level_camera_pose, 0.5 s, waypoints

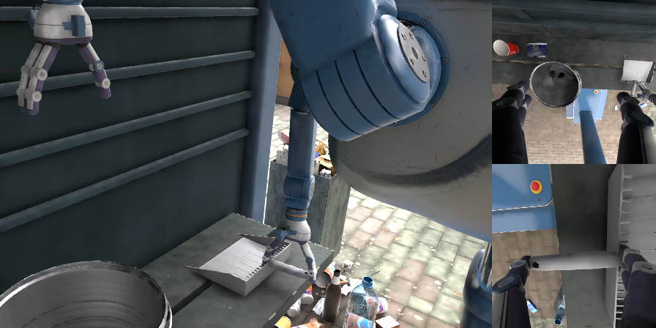R 173 716 1058, -2 99 -17, -82 8 56, 126, tips 0 -72 146, 12 71 147, -12 71 147. L -280 196 748, 0 100 0, 55 0 84, 126, tips 0 75 145, 12 -74 147, -12 -74 147. Camera 1235, 3 37 93, 100 -8 0
R543679514498599483418508556126t500500500i500500500m500500500 L430549437500600500555500584126t500500500i500500500m500500500

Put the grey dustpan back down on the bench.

R543677514498599483416507554126t500499501i500501500m500501500
